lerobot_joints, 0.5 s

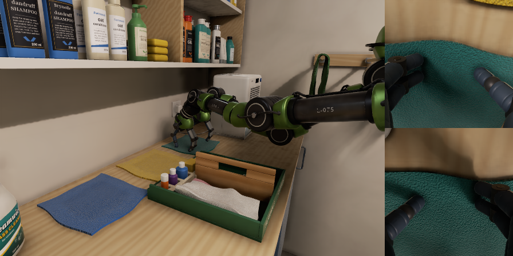R joints 7 45 73 7 -78 170, 762 -288 20, 0 0 -100, -100 -7 0, 60, tips 0 -39 146, 12 38 147, -12 39 147. L joints -29 68 28 -19 -60 -150, 772 -124 20, 0 0 -100, 100 -6 0, 61, tips 0 39 146, 12 -38 147, -12 -38 147. Torso joints 495. Base. Camera 300 739 386, 43 -86 -27, -89 -45 2
{"right_j1.pos": 6.7, "right_j2.pos": 45.2, "right_j3.pos": 72.6, "right_j4.pos": 7.0, "right_j5.pos": -78.3, "right_j6.pos": 170.2, "right_grip.pos": 48, "right_thumb_x.pos": 0.0, "right_thumb_y.pos": -38.5, "right_thumb_z.pos": 145.6, "right_index_x.pos": 11.5, "right_index_y.pos": 38.4, "right_index_z.pos": 146.8, "right_middle_x.pos": -11.5, "right_middle_y.pos": 39.3, "right_middle_z.pos": 146.6, "left_j1.pos": -28.8, "left_j2.pos": 67.6, "left_j3.pos": 28.0, "left_j4.pos": -18.7, "left_j5.pos": -59.7, "left_j6.pos": -150.2, "left_grip.pos": 48, "left_thumb_x.pos": 0.0, "left_thumb_y.pos": 39.3, "left_thumb_z.pos": 145.5, "left_index_x.pos": 11.5, "left_index_y.pos": -38.4, "left_index_z.pos": 146.6, "left_middle_x.pos": -11.5, "left_middle_y.pos": -38.4, "left_middle_z.pos": 146.5, "t1.pos": 494.8, "forward.pos": 0.0, "left.pos": 0.0, "turn_left.pos": 0.0}

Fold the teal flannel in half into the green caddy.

{"right_j1.pos": 6.6, "right_j2.pos": 45.2, "right_j3.pos": 72.0, "right_j4.pos": 7.0, "right_j5.pos": -77.8, "right_j6.pos": 170.2, "right_grip.pos": 36, "right_thumb_x.pos": 0.0, "right_thumb_y.pos": -30.5, "right_thumb_z.pos": 145.7, "right_index_x.pos": 11.5, "right_index_y.pos": 30.6, "right_index_z.pos": 146.9, "right_middle_x.pos": -11.5, "right_middle_y.pos": 31.4, "right_middle_z.pos": 146.6, "left_j1.pos": -28.8, "left_j2.pos": 68.3, "left_j3.pos": 26.2, "left_j4.pos": -18.9, "left_j5.pos": -58.7, "left_j6.pos": -149.8, "left_grip.pos": 36, "left_thumb_x.pos": 0.0, "left_thumb_y.pos": 31.3, "left_thumb_z.pos": 145.5, "left_index_x.pos": 11.5, "left_index_y.pos": -30.2, "left_index_z.pos": 146.6, "left_middle_x.pos": -11.5, "left_middle_y.pos": -30.5, "left_middle_z.pos": 146.6, "t1.pos": 494.4, "forward.pos": 0.0, "left.pos": 0.0, "turn_left.pos": 0.0}
